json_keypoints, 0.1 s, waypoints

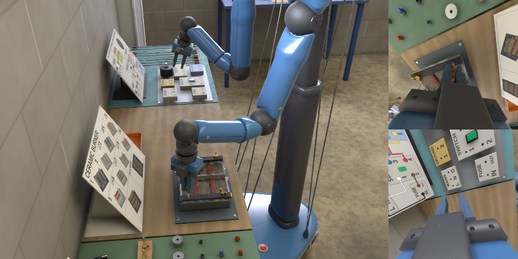R 272 -487 1024, 18 -24 -95, -87 41 -26, 29. L 514 303 954, 0 0 -100, 64 -77 0, 13. Base. Camera 825 1230 1841, -29 -78 -56, -93 36 -2
{"right": {"points": [250.9, -457.7, 1138.1, 293.3, -496.9, 1030.1, 250.6, -476.5, 1017.1]}, "left": {"points": [514.1, 302.4, 1073.6, 525.0, 290.0, 953.6, 503.9, 315.1, 953.5]}, "base": [0.0, 0.0, 0.000]}

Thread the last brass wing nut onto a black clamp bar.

{"right": {"points": [251.1, -457.8, 1137.9, 293.2, -497.1, 1029.8, 250.4, -476.8, 1016.9]}, "left": {"points": [514.6, 303.2, 1065.5, 521.1, 294.8, 945.6, 507.8, 310.2, 945.5]}, "base": [0.1, -0.5, 0.000]}
